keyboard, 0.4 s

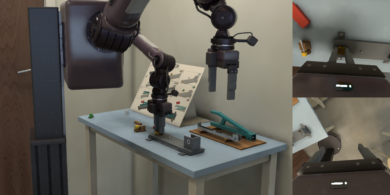R 216 215 1111, 0 100 0, 26 0 -96, 110. L 55 467 1574, 0 100 0, 58 0 -82, 23. Base. Camera 506, 0 21 98, 100 0 0

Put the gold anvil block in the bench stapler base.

L> f5 s1 x23
